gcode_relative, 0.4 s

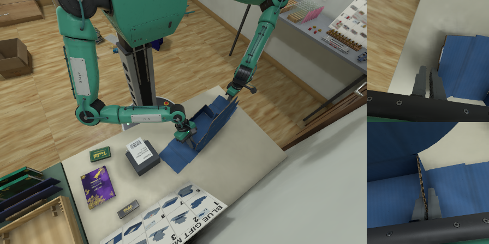R 551 -69 819, 55 10 -83, 18 -98 0, 3. L 460 300 842, 1 -2 -100, 18 -98 2, 7. Base. Camera 749 -365 1613, -36 37 -86, 61 79 9

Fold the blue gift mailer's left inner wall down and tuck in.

T1 G91 G1 X-0.1 Y0.4 Z0.1 A0.0 B0.0 C0.0 S0.0
T2 G91 G1 X2.8 Y-16.9 Z13.7 A-8.5 B-5.3 C-0.2 S9.2
